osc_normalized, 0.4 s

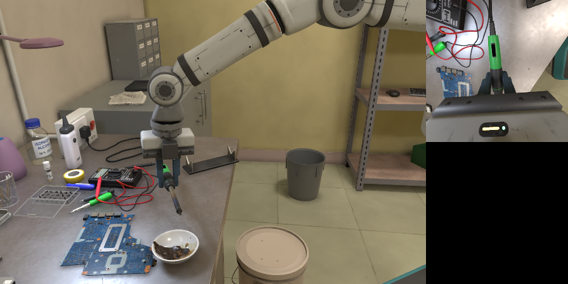R 765 -263 67, 6 -4 -100, -99 13 -6, 23. Camera 928 409 452, -35 -85 -39, -92 40 -3

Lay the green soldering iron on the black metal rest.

[-0.075, -0.089, 0.343, -0.267, -0.020, 0.327, 1.00]
